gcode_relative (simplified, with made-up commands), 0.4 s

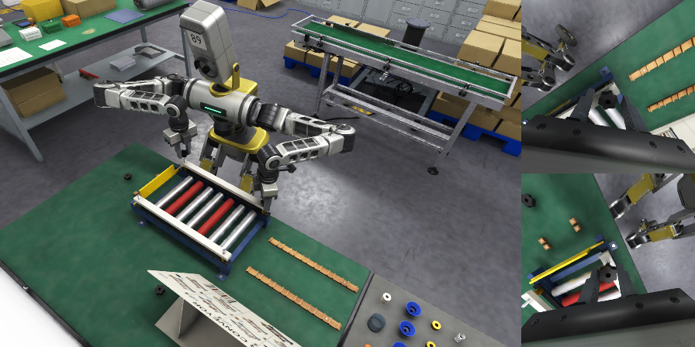R 296 -22 170, -1 0 -100, -92 38 1, 29. L 345 344 142, 0 0 -100, 81 59 0, 48. Base. Camera 1011 601 997, -65 -27 -71, -43 90 5

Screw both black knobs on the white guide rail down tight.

T1 G91 G1 X0.6 Y-0.2 Z-11.9 A0.3 B-0.3 C-0.5 S0.0
